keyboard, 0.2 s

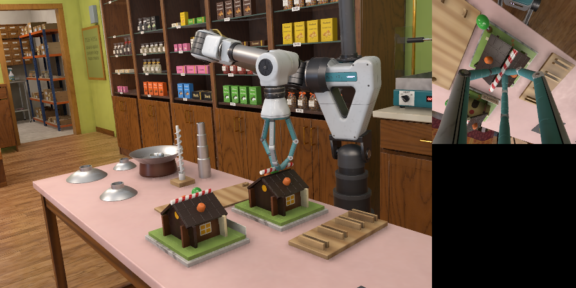R 155 359 1244, 0 100 0, 58 0 -81, 6, tips 0 -14 199, 5 5 198, -4 5 197. Base. Camera 502, -2 22 98, 100 8 0

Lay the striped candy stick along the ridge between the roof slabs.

> f2 w1 x6
